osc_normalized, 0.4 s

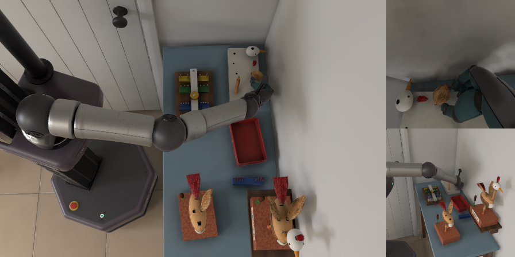R 603 473 863, -44 73 -53, 87 20 -46, 10, tips 15 29 125, 15 65 126, 6 43 74, -10 40 66, -21 40 59. Base. Camera 569 -197 2178, -10 29 -95, 95 32 0

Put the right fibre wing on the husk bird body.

[-0.010, 0.049, -0.005, -0.006, 0.000, -0.002, 0.78, 0.000, 0.000, 0.000, 0.000, 0.000, 0.000, 0.000, 0.000, 0.000, 0.000, 0.000, 0.000, 0.000, 0.000, 0.000, 0.000, 0.000, 0.000]
